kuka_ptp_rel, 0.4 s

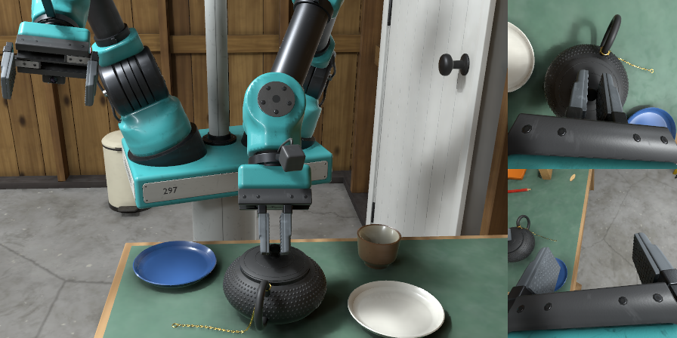R joints 3 1 122 59 -17 96, 531 -374 284, 87 -15 -47, -9 -98 16, 94. L joints -28 52 99 -88 21 -94, 718 -117 97, 55 -18 -82, -31 -95 0, 15. Camera 1339 -344 479, -88 28 -38, 31 95 0

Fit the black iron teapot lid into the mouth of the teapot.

L: PTP_REL {A1 0.04, A2 0.09, A3 -0.03, A4 -0.09, A5 -0.02, A6 0.06}
L: GRIP(32.8)
